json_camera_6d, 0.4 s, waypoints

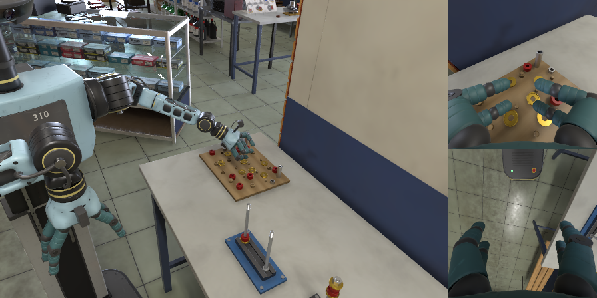R -269 182 619, -4 82 57, 74 -36 57, 112, tips 19 -66 131, 19 66 131, -19 66 131, -19 -66 131. L 114 15 1260, 83 53 18, -17 55 -82, 30, tips 19 23 109, 19 -23 109, -19 -23 109, -19 23 109. Base. Camera 802, 3 -82 -57
{"right": {"position": [-0.269, 0.182, 0.619], "rotation": [-0.670, -0.440, 0.598, 0.742, -0.358, 0.567], "gripper": 0.112, "thumb": [0.019, -0.066, 0.131], "index": [0.019, 0.066, 0.131], "middle": [-0.019, 0.066, 0.131], "ring": [-0.019, -0.066, 0.131]}, "left": {"position": [0.114, 0.015, 1.260], "rotation": [0.537, -0.644, -0.545, -0.173, 0.548, -0.819], "gripper": 0.030, "thumb": [0.019, 0.023, 0.109], "index": [0.019, -0.023, 0.109], "middle": [-0.019, -0.023, 0.109], "ring": [-0.019, 0.023, 0.109]}, "base": [0.000, 0.000, 0.000]}

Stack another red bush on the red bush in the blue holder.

{"right": {"position": [-0.269, 0.182, 0.619], "rotation": [-0.669, -0.440, 0.598, 0.742, -0.358, 0.567], "gripper": 0.112, "thumb": [0.019, -0.066, 0.131], "index": [0.019, 0.066, 0.131], "middle": [-0.019, 0.066, 0.131], "ring": [-0.019, -0.066, 0.131]}, "left": {"position": [0.086, -0.028, 1.353], "rotation": [0.528, -0.666, -0.528, -0.118, 0.557, -0.822], "gripper": 0.030, "thumb": [0.019, 0.023, 0.108], "index": [0.019, -0.023, 0.109], "middle": [-0.019, -0.023, 0.109], "ring": [-0.019, 0.024, 0.109]}, "base": [0.000, 0.000, 0.000]}
